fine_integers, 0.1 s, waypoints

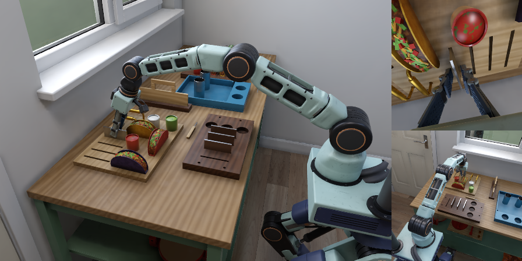R 805 -48 60, 37 -1 -93, 4 100 0, 22. Base. Camera 256 840 707, 22 -81 -54, -96 -27 2
80495,-4762,5977,492,27602,-116,2197,0,0,0

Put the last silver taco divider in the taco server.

80500,-4767,5771,610,27579,-139,2200,-8,-10,-5
